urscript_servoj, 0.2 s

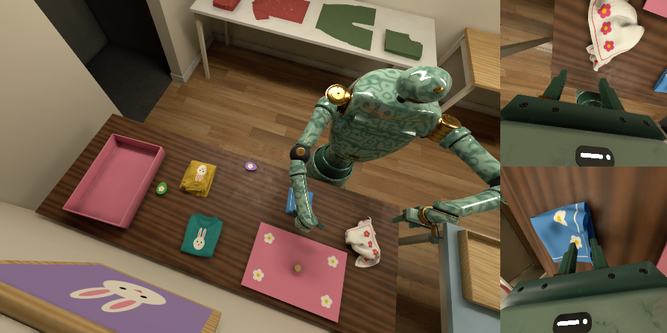R joints 81 20 -82 46 133 -127 -22, 544 -217 36, -42 0 -91, 90 7 -42, 26. L joints 111 41 -99 101 133 -107 93, 498 195 210, -1 0 -100, 1 -100 0, 60. Torso joints 296. Base. Camera 883 -427 1124, -42 -9 -90, -31 95 5
servoj([1.4143, 0.3408, -1.4375, 0.8040, 2.3225, -2.2177, -0.3837]) # right
rq_move(195) # right
servoj([1.9445, 0.7193, -1.7236, 1.7600, 2.3266, -1.8659, 1.6239]) # left
rq_move(117) # left
set_torso([0.296])
set_base([0.000, 0.000, 0.0000])

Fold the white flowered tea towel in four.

servoj([1.4138, 0.3616, -1.4181, 0.8538, 2.2296, -2.1391, -0.4088]) # right
set_base([0.000, 0.000, -0.0001])
